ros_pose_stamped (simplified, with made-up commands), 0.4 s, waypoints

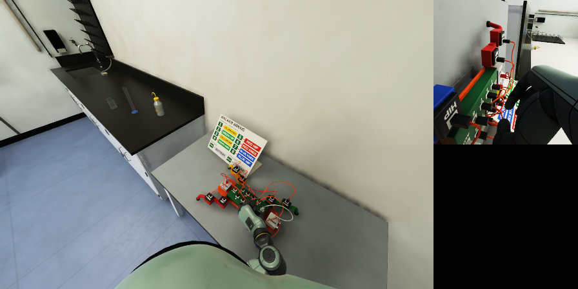R 307 -321 141, 46 -71 -53, 86 50 8, 9, tips 22 36 129, 24 76 131, 8 52 89, -14 48 80. Base. Head -24 44. Camera 105 -32 869, 66 -29 -69, -40 -92 0
pose: {position: {x: 0.3073, y: -0.3206, z: 0.1412}, orientation: {x: 0.455, y: 0.749, z: -0.211, w: 0.433}}
gripper: {position: 0.0092}
thumb: {thumb_x: 0.0225, thumb_y: 0.0358, thumb_z: 0.1291}
index: {index_x: 0.0237, index_y: 0.0762, index_z: 0.1311}
middle: {middle_x: 0.0083, middle_y: 0.0520, middle_z: 0.0894}
ring: {ring_x: -0.0136, ring_y: 0.0484, ring_z: 0.0796}
base: {forward: 0.0000, left: 0.0000, turn_left: 0.000}
head: {pan: -0.415, tilt: 0.767}

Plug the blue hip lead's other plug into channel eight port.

pose: {position: {x: 0.3079, y: -0.3242, z: 0.1577}, orientation: {x: 0.535, y: 0.786, z: -0.171, w: 0.260}}
gripper: {position: 0.0085}
thumb: {thumb_x: 0.0224, thumb_y: 0.0365, thumb_z: 0.1291}
index: {index_x: 0.0237, index_y: 0.0755, index_z: 0.1307}
middle: {middle_x: 0.0083, middle_y: 0.0521, middle_z: 0.0891}
ring: {ring_x: -0.0136, ring_y: 0.0483, ring_z: 0.0791}
